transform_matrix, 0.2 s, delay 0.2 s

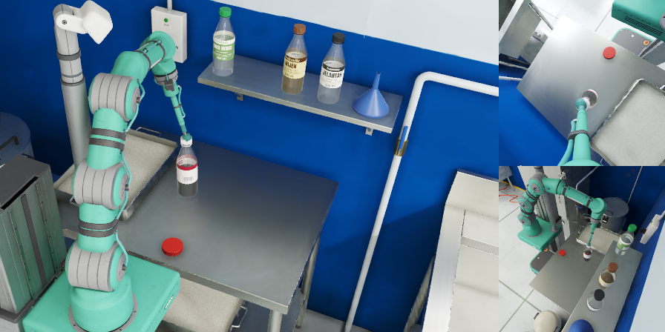R 14 584 243, 30 0 -95, -67 -71 -21, 40. Camera 664 -753 1365, -24 73 -64, 93 36 6
matrix: 0.677 -0.672 0.299 0.014 -0.705 -0.710 0.000 0.584 0.213 -0.210 -0.954 0.243; gripper: 0.040

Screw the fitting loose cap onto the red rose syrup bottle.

matrix: 0.698 -0.704 0.129 0.010 -0.710 -0.704 0.000 0.584 0.091 -0.091 -0.992 0.245
